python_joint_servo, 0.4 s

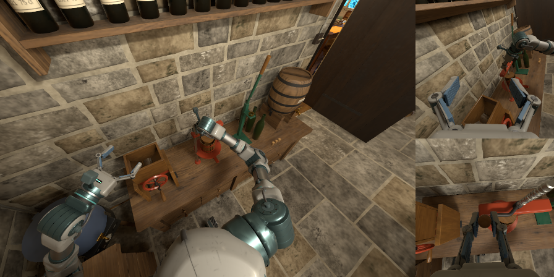R joints 50 38 -32 111 -146 97 39, 593 -263 1070, 65 -4 -76, -5 -100 1, 24. L joints 42 35 -14 142 -120 64 -7, 428 76 1275, 62 -78 -7, -72 -54 -43, 96. Torso joints 401. Base. Camera 64 -42 1698, 54 -31 -79, -50 -87 0
right.servo_j([0.866, 0.663, -0.550, 1.945, -2.543, 1.690, 0.683])
right.gripper.move(0.024)
left.servo_j([0.733, 0.608, -0.237, 2.484, -2.100, 1.121, -0.115])
left.gripper.move(0.096)
torso.move(0.401)
base.move(0.000, 0.000, 0.000)

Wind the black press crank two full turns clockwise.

right.servo_j([1.013, 0.541, -0.616, 1.582, -2.567, 1.530, 0.549])
right.gripper.move(0.000)
left.servo_j([0.728, 0.612, -0.230, 2.482, -2.091, 1.115, -0.122])
